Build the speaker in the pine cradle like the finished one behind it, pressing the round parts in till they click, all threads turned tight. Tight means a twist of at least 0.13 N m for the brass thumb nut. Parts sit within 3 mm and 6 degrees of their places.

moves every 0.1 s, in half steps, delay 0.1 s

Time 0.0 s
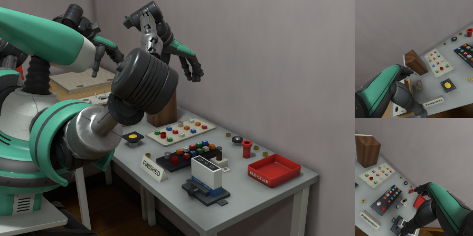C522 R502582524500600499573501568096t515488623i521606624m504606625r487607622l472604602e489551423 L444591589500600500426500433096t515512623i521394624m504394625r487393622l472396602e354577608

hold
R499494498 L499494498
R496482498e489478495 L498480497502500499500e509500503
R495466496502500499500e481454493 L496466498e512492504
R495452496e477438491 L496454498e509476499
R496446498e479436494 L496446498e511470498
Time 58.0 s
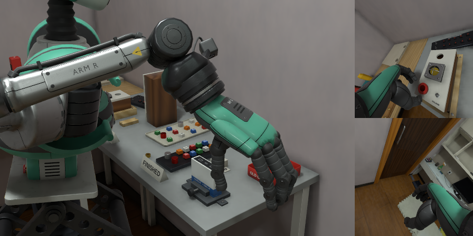C522 R526573369500600500591500459060t515509624i521584625m504584625r488585622l473587609e424543354 L404628643500600500489500401041t515482625i524425626m506425625r490460566l478461559e435622559

L497500499e573458530
L499502498e569452531
L497500499e564446532
L497500499e558440533
L496502498498498501500e554436531
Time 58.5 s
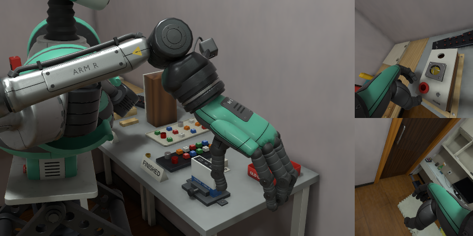C522 R526573369500600500591500459060t515509624i521584625m504584625r488585622l473587609e424543354 L404628643500600501489501401041t515482625i524425626m506425625r490460566l478461559e454611568

Le547430531
L499502498e542424530
L499502498e536420529
L499502498499500498500e529418529
L499502498e523416528
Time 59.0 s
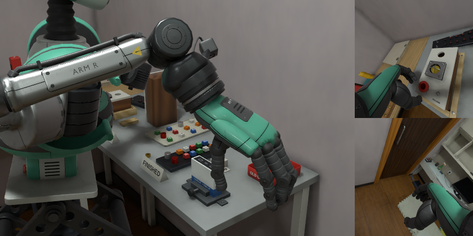C522 R526573369500600500591500459060t515509624i521584625m504584625r488585622l473587609e424543354 L404628643500600500489500401041t515482625i524425626m506425625r490460566l478461559e467591576

L499502498e517422522
L499500498e508456512
L499498498498500501500e504484502
Le502500499
hold
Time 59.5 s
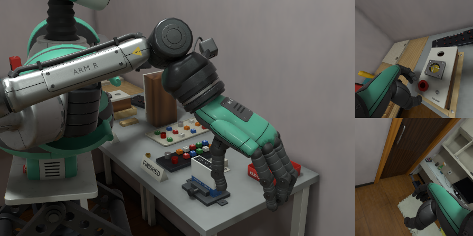C522 R526573369500600500591500459060t515509624i521584625m504584625r488585622l473587609e424543354 L404628643500600500489500401041t515482625i524425626m506425625r490460566l478461559e470576581

L501500502
L501486502t500504500i500496500m500496500
L500458500t500505500i500494500m500494500
L501428497
L501404497
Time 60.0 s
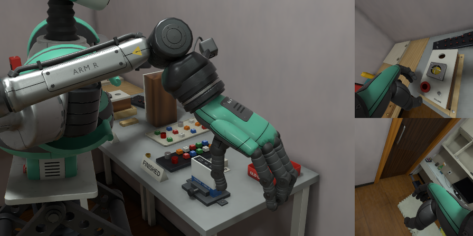C522 R526573369500600500591500459060t515509624i521584625m504584625r488585622l473587609e424543354 L404622643500600500489500401049t515485625i524421626m506421625r490460566l478461559e470576581

L505392497
L516392492
L541406482e524474486
L568428469
L589454460
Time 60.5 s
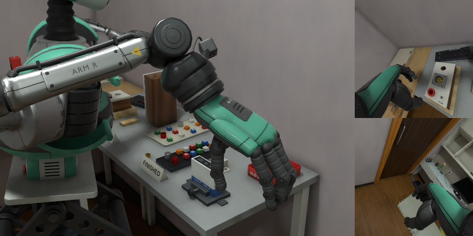C522 R526573369500600500591500459060t515509624i521584625m504584625r488585622l473587609e424543354 L410596640500600500489500401052t515486625i524420626m506419625r490460566l478461559e472570581

L600480455
L603496453
L604500454
L603500453
L603498453e530546401
